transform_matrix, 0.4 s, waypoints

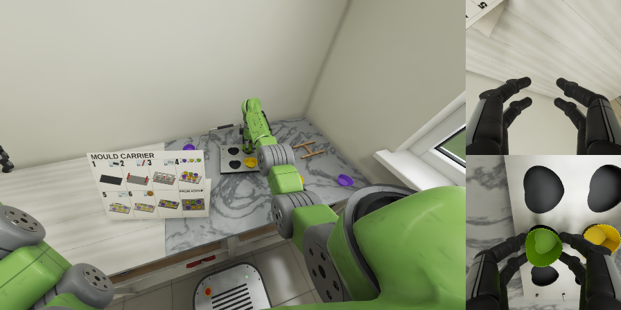R 670 -284 48, -1 -1 -100, -98 21 1, 47, tips 18 -31 147, 18 32 147, -18 32 147, -18 -32 146. L 556 565 324, 27 21 -94, -47 88 6, 38, tips 18 27 146, 18 -27 147, -18 -26 146, -18 26 146. Base. Head -17 49. Camera 110 -21 685, 63 -19 -76, -29 -96 0
right matrix: -0.206 -0.979 -0.010 0.670 -0.979 0.206 -0.009 -0.284 0.011 0.008 -1.000 0.048; gripper: 0.047; thumb: 0.018 -0.031 0.147; index: 0.018 0.032 0.147; middle: -0.018 0.032 0.147; ring: -0.018 -0.032 0.146
left matrix: -0.839 -0.470 0.273 0.556 -0.425 0.880 0.211 0.565 -0.339 0.061 -0.939 0.324; gripper: 0.038; thumb: 0.018 0.027 0.146; index: 0.018 -0.027 0.147; middle: -0.018 -0.026 0.146; ring: -0.018 0.026 0.146
base: 0.000 0.000 0.000
head: -0.295 0.853

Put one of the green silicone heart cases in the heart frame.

right matrix: -0.209 -0.978 -0.007 0.669 -0.978 0.209 -0.008 -0.284 0.010 0.005 -1.000 0.035; gripper: 0.067; thumb: 0.018 -0.044 0.147; index: 0.018 0.043 0.147; middle: -0.018 0.043 0.147; ring: -0.018 -0.043 0.146
left matrix: -0.839 -0.470 0.273 0.555 -0.425 0.880 0.211 0.565 -0.339 0.061 -0.939 0.325; index: 0.018 -0.027 0.146; middle: -0.018 -0.027 0.146; ring: -0.018 0.027 0.146
